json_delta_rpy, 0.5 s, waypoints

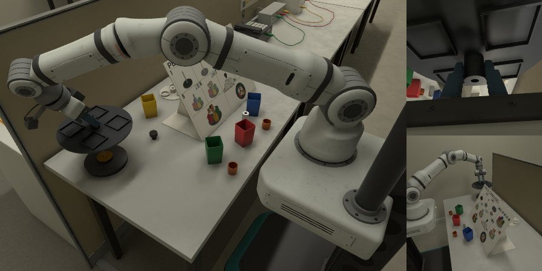R 647 320 178, -2 -50 -86, 100 -3 0, 29. Base. Camera -9 670 703, 44 -61 -66, -81 -58 -1

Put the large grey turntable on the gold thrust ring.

{"arm": {"position": {"x": -0.3, "y": -0.3, "z": -51.5}, "grip": 0.18}}
